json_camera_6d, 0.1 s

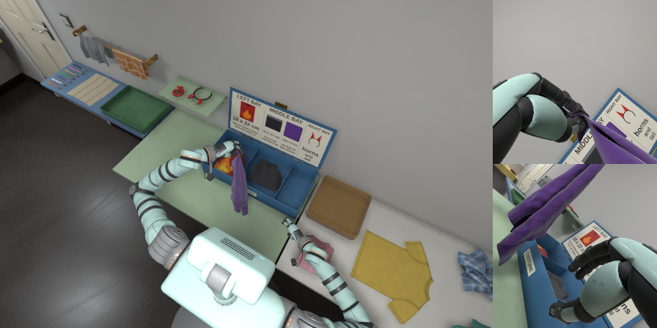R 180 289 1200, -23 8 97, -37 -93 -1, 43, tips 12 11 104, 18 68 106, 3 67 106. L -31 -46 1045, 52 16 84, -66 69 28, 0, tips 11 -39 102, 18 -44 105, 2 -42 104. Base. Camera 1385, 1 -56 -83
{"right": {"position": [0.180, 0.289, 1.200], "rotation": [-0.898, 0.365, -0.245, -0.373, -0.928, -0.015], "gripper": 0.043, "thumb": [0.012, 0.011, 0.104], "index": [0.018, 0.068, 0.106], "middle": [0.003, 0.067, 0.106]}, "left": {"position": [-0.031, -0.046, 1.045], "rotation": [0.539, 0.702, -0.464, -0.663, 0.694, 0.281], "gripper": 0.000, "thumb": [0.011, -0.039, 0.102], "index": [0.018, -0.044, 0.105], "middle": [0.002, -0.042, 0.104]}, "base": [0.000, 0.000, 0.000]}

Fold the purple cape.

{"right": {"position": [0.171, 0.282, 1.195], "rotation": [-0.906, 0.352, -0.234, -0.352, -0.935, -0.045], "gripper": 0.044, "thumb": [0.013, 0.012, 0.105], "index": [0.018, 0.068, 0.106], "middle": [0.004, 0.067, 0.106]}, "left": {"position": [-0.033, -0.062, 1.029], "rotation": [0.558, 0.691, -0.460, -0.632, 0.713, 0.305], "gripper": 0.000, "thumb": [0.017, -0.064, 0.088], "index": [0.016, -0.024, 0.095], "middle": [0.004, -0.035, 0.099]}, "base": [0.000, 0.000, 0.000]}
